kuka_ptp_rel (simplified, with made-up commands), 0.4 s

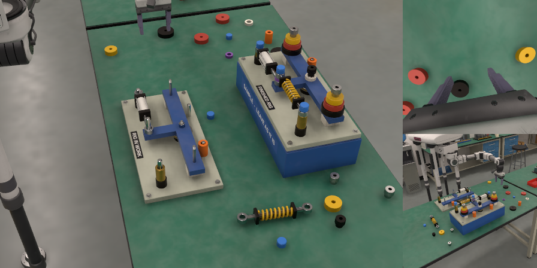R joints -70 90 87 97 87 93 78, 729 186 866, -2 -4 -100, -97 26 1, 80. Torso joints 588. Base. Camera 87 -1273 1837, 36 64 -67, 87 -49 -1

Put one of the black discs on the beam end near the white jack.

PTP_REL {A1 5.56, A2 -0.48, A3 1.81, A4 -13.56, A5 2.45, A6 -1.79, A7 8.10}
